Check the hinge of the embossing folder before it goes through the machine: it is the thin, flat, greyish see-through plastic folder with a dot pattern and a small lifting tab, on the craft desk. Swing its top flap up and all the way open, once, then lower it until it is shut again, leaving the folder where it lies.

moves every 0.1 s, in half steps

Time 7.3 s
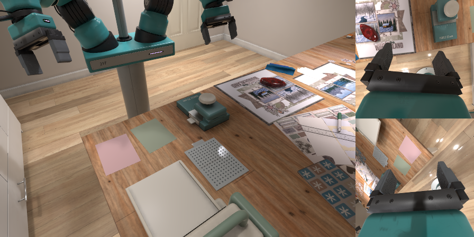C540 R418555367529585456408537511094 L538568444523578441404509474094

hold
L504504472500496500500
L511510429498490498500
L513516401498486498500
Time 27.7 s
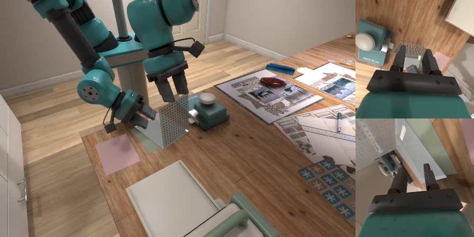C540 R474609378578562494438579504040 L497576361528592473430500428040

R494498503 L450516546516500516500
R479488503 L461518537512500514500
R443480505 L479514522507500509500
R409478504 L491508509
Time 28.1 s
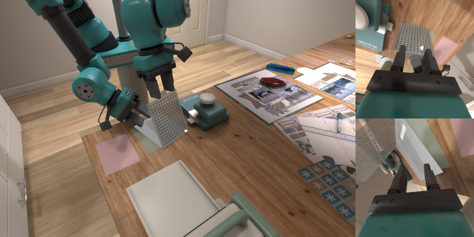C540 R469606379578562494438579504041 L486579371518597483431500428040

R399482501 L484512514498500498500
R406482494 L470522526495500493500
R408478482 L461534537491500491500
R417474471 L459542539491500491500
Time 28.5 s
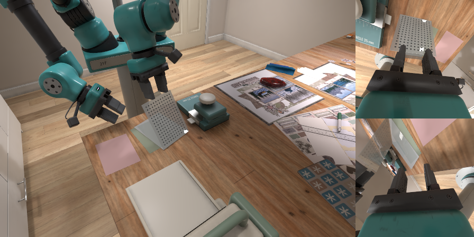C540 R450603378578562494438579504041 L482583375521596480431500428040

R421466458 L456552541491500491500
R430462447 L461558537491500491500
R437458438 L466564532489500491500
R450460437 L473566525491500491500
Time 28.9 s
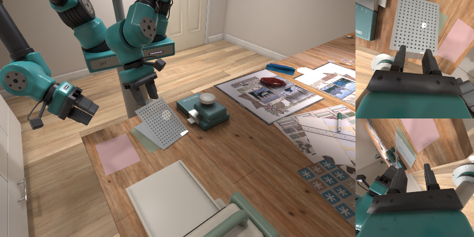C540 R433595368578562495438578504041 L473595384528592473431500428040

R463464445 L479570520491500491500
R474470454 L484572516491500491500
R487484474 L489556509493500491500
R495496489498502498500 L493542505495500493500
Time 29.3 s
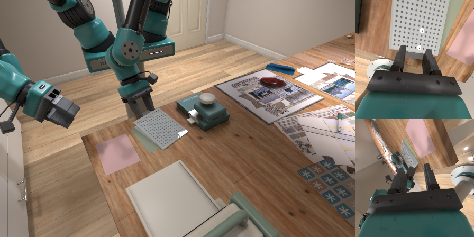C540 R425588357578562495438578504041 L469611388535587466431500428040

L498520502
R500500502500500500500 L500506500
hold
R500500500
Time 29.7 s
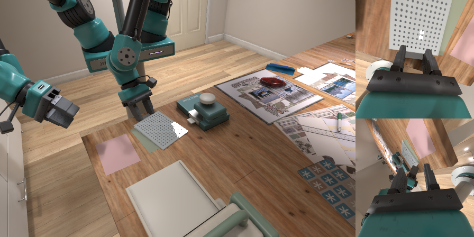C540 R425588357578562494438579504041 L469614388536587465431500428040

L500500500498500500506
L498498502492500501500
L500494502488500500500
L511494491490500501500
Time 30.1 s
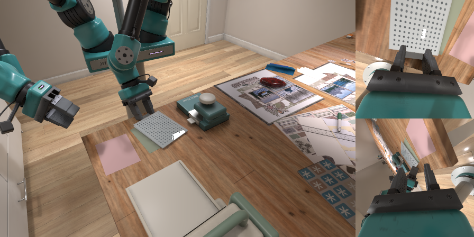C540 R425588357579562494438579504041 L469613388536585461431496428039

L525498475
L544500457
L557500445
L564500442
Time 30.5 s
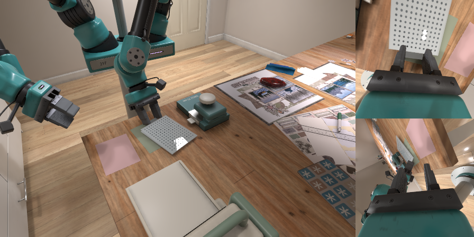C540 R425588357578562494438579504041 L477613380535584460431495428039

L564498442
L564498442
L564500442
L564500442500504498500
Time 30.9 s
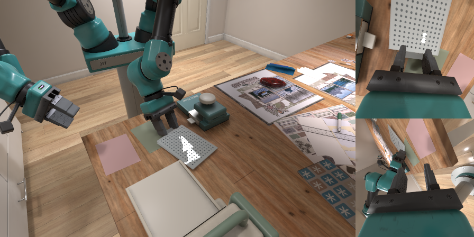C540 R425588357578562494438579504041 L490613368535585460431495428039

L564500442502508498500
L568502444504512499500
L567502452504516499500
L556504473504516499500
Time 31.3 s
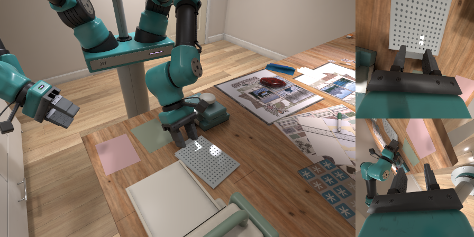C540 R425588357578562494438579504041 L506613355532586460425498434039

L541506495506512499500
L522504503
hold
hold
hold
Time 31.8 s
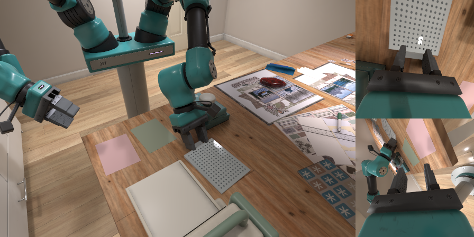C540 R425588357579562494438579504041 L511614354530587460421500439039

L500500500500500500517
hold
hold
hold
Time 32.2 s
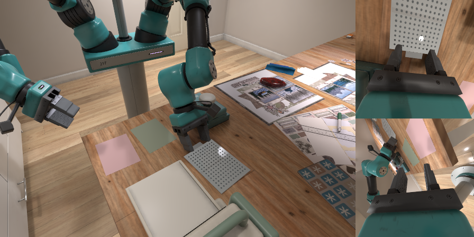C540 R425588357579562494438579504041 L511614354530587461421500439056

hold
hold
L498494504
L493484509
L484458518
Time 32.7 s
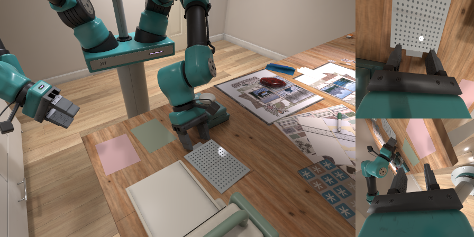C540 R425588357579562494438579504041 L511612355530587460421500438056

L476430531
L469410540
L464410546
L461414551
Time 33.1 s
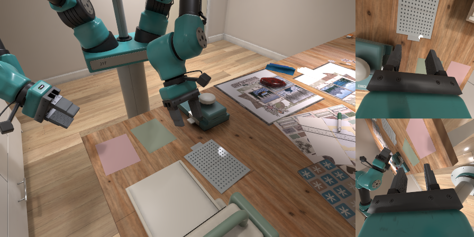C540 R425588357579562494438579504041 L505597362531586460421500439056

L457418555
L459426553
L466444542
L478462527
